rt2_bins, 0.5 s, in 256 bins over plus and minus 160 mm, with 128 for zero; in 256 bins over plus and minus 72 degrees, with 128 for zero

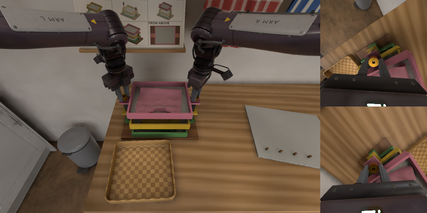R 573 -150 187, 0 0 -100, -81 59 0, 29. L 574 153 187, 0 0 -100, 81 -59 0, 27. Base. Head 0 47. Camera 137 0 593, 68 0 -73, 0 -100 0

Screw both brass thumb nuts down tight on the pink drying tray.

0 128 128 128 128 128 128 153 128 128 128 128 128 129 157 128 128 128 128 128
